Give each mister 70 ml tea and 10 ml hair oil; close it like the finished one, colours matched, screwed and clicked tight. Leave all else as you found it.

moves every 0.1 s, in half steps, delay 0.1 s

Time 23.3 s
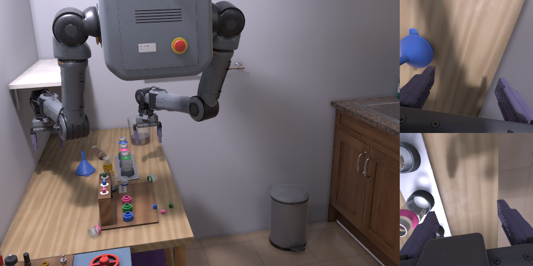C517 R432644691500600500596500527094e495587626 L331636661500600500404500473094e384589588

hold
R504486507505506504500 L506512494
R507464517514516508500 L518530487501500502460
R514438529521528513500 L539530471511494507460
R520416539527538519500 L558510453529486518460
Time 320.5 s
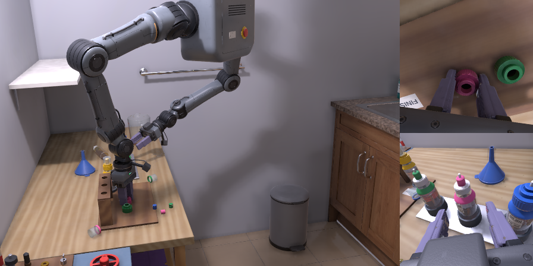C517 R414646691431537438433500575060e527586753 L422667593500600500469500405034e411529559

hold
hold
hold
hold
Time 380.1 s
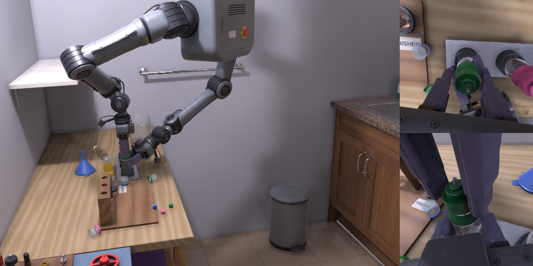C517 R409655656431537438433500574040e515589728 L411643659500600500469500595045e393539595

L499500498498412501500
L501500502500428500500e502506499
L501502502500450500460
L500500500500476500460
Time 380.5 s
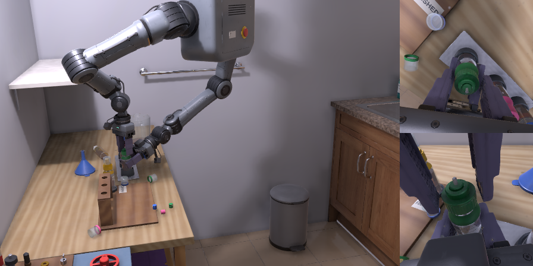C517 R409655656431537438433500574040e515589729 L411643659500600500423500563045e394540594

L500500500500494500460
hold
L500500500500500500500
L502500499500500500465
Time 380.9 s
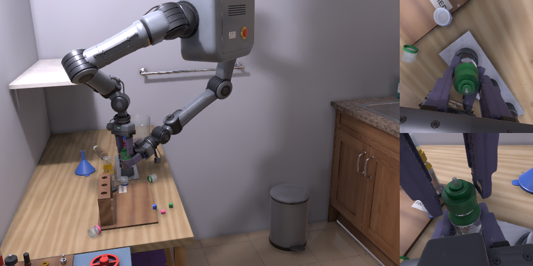C517 R409655656431537438433500574040e515590729 L411643659500600500416500554035e394540594

hold
hold
hold
hold
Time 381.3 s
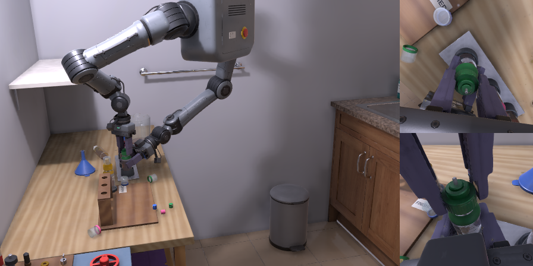C517 R409655656431537438433500574040e515590729 L411643659500600500416500554034e394540594

hold
hold
L500500500499524498500
L500500500499548498500
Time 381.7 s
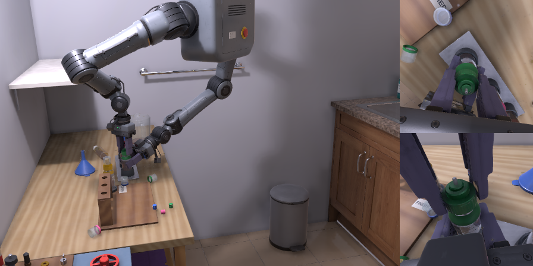C517 R409655656431537438433500574040e515590729 L411643658500600500416499554034e394540594

L502500499500570500500
L502500499500586500500
L502500499500598500500e491484512
L502500499500608500500
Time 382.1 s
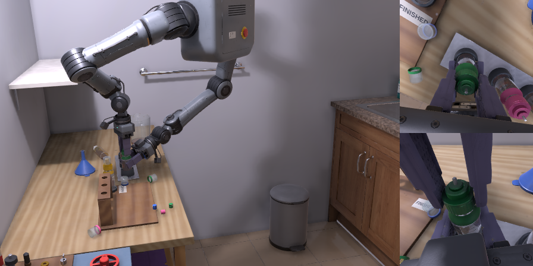C517 R409655656431537438433500574040e515590729 L411643659500600500453500588034e393539595

L502500499500612500500
L502500499500614500500
L502502499500614500500e490482515
L502502499500612500500
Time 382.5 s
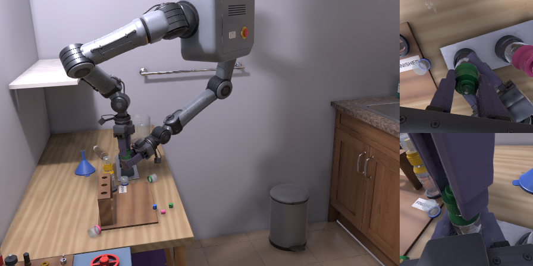C517 R409655656431538438433499574040e515590729 L411643659500600501544500590034e390535598

L501502497500612500500
L501502497500612500500
L501502497500614500500
L501502497498612501500e489480518
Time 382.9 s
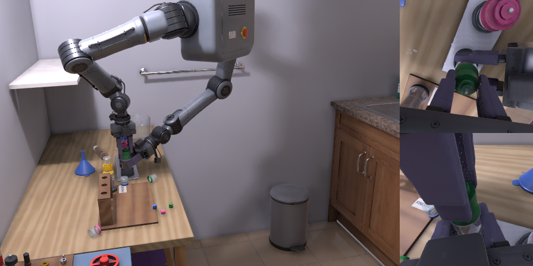C517 R409655656431538438433500574040e515590729 L411643659500600500597500526034e389531601

L501502497500604500500
L498500497500594500500
L498500497500576500500
L498500497500562500500e495486516
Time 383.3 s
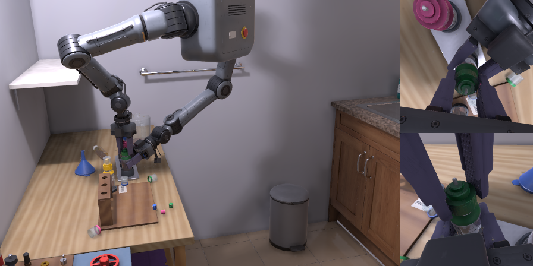C517 R409655656431538438433500574040e515589728 L411643659501600500591500459034e387529604

L501502497498560501500
L502502499500562500500
L503502501500562500500
L502502499500560500500
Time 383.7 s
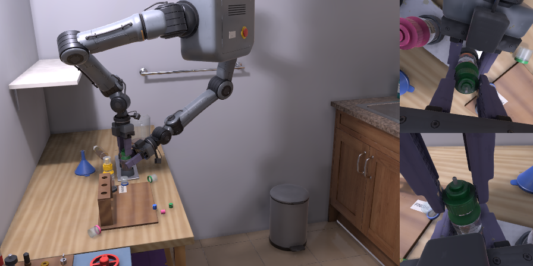C517 R409655656430537439435500576041e516590728 L411643659500600500566500425035e386526606

L503502501500562500500
L503500501500562500500
L503500501500562500500
L503500501500558500500
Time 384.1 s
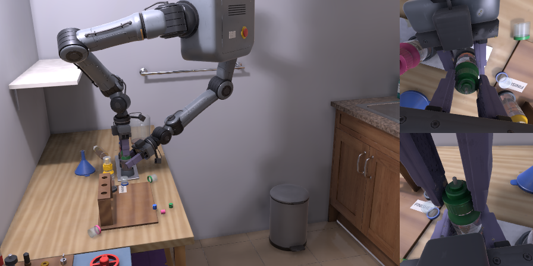C517 R409655656429537440435500576041e516590728 L411643659500600500526500403035e386524609

L502500499499538498500
hold
hold
hold
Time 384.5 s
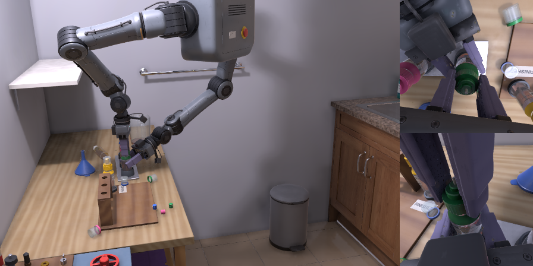C517 R409655656430537440435500576041e516590728 L411643659500600500506500400034e385523610

hold
R500500500500496500519 L500500500500506500513
hold
hold
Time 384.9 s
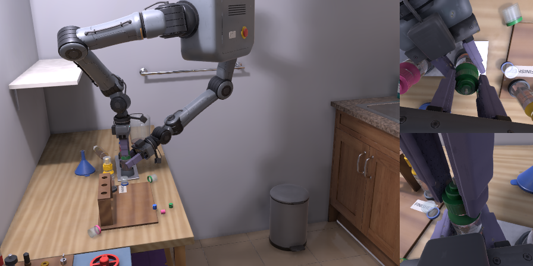C517 R409655656429537440435500576041e516590728 L411643659500600500505500400034e385523610

R500500500500494500500
hold
L498500501
hold
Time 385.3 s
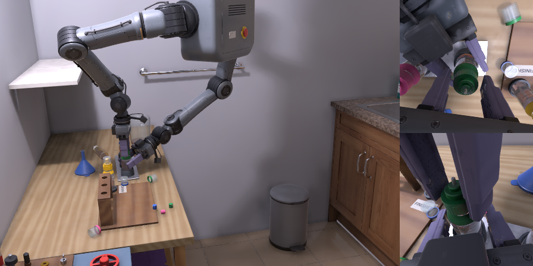C517 R409655656430537439434500575060e515589728 L411643659500600500504500400047e385523610

hold
hold
hold
hold
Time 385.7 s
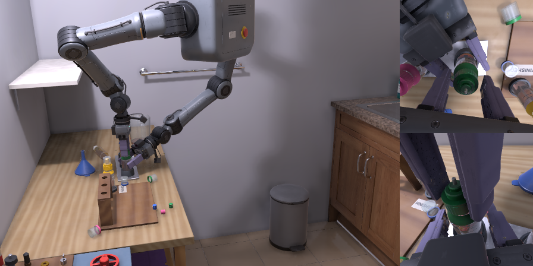C517 R409655656431537438433500575060e515589728 L411643659500600500503500400047e385523610

hold
hold
hold
hold
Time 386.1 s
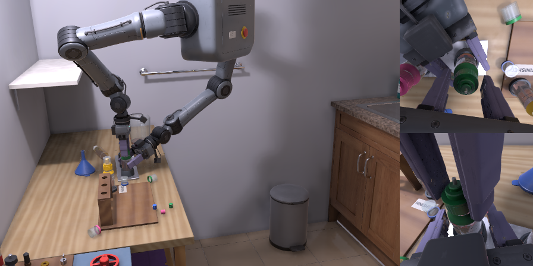C517 R409655656431537438433500574060e515589728 L411643659500600500503500400047e385523610

hold
hold
hold
hold
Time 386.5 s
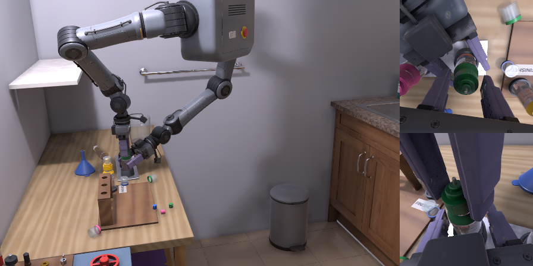C517 R409655656431537438433500574060e515589728 L411643659500600500503500400047e385523610

hold
hold
hold
hold
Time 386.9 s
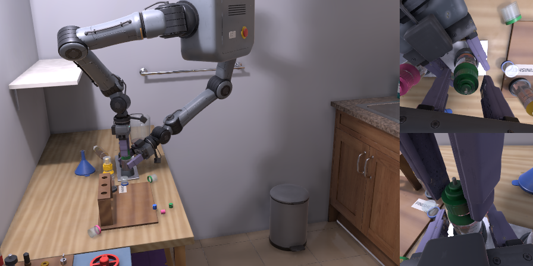C517 R409655656431537438433500574060e515589728 L411643659500600500503500400047e385523610

hold
hold
hold
hold
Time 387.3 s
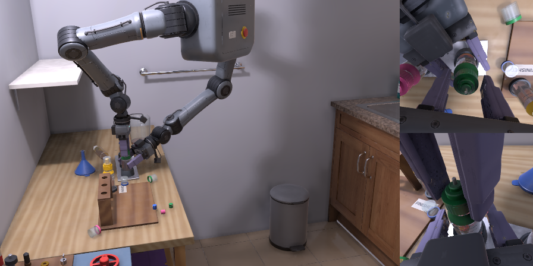C517 R409655656431537438433500574060e515589728 L411643659500600500503500400047e385523610

hold
hold
hold
hold
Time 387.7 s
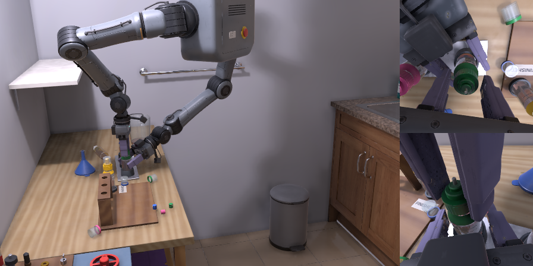C517 R409655656431537438433500574060e515589728 L411643659500600500503500400047e385523610

hold
hold
hold
hold
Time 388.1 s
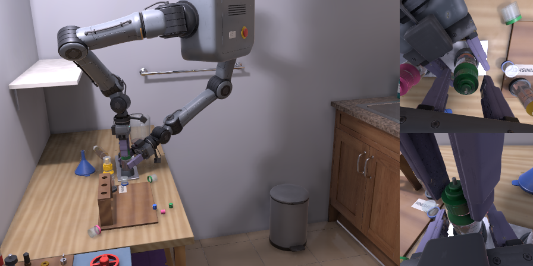C517 R409655656431537438433500574060e515589728 L411643659500600500503500400047e385523610

hold
hold
hold
hold
